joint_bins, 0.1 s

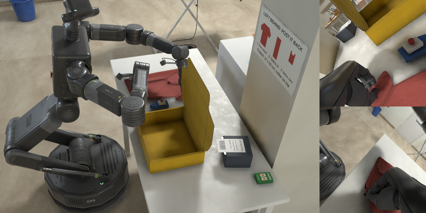R joints 103 58 -95 134 101 -57 -22, 320 -120 39, 1 -9 -100, -7 99 -9, 0, tips 12 48 123, 21 45 124, 1 53 127, -13 47 121, -28 49 109. L joints 93 -5 -84 50 101 -58 -36, 570 -167 14, 0 -1 -100, -9 100 -1, 0, tips 16 -43 121, 20 -58 123, 4 -58 123, -13 -57 121, -27 -59 109. Torso joints 177. Base. Camera 94 -1519 1187, 19 73 -66, 97 -25 0

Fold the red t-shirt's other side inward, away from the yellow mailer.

128 128 128 128 128 128 128 0 128 128 128 128 128 128 128 128 128 128 128 128 128 128 128 128 128 128 128 128 127 128 0 128 128 128 128 128 128 128 128 128 128 128 128 128 128 128 128 128 128 128
